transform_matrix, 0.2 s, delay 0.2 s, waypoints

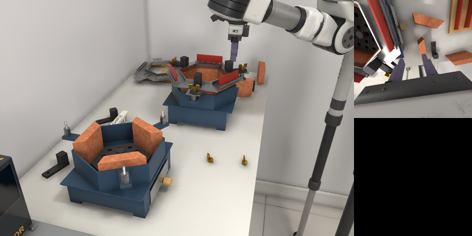R 508 -211 959, 1 0 -100, -13 -99 0, 46. Base. Camera 582 986 1369, 10 -86 -50, -99 -11 0
matrix: 0.992 -0.126 0.009 0.508 -0.126 -0.992 0.003 -0.211 0.009 -0.004 -1.000 0.959; gripper: 0.046
base: 0.000 0.000 0.000

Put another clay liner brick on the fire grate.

matrix: 0.993 -0.120 0.006 0.478 -0.120 -0.993 -0.002 -0.246 0.006 0.002 -1.000 0.884
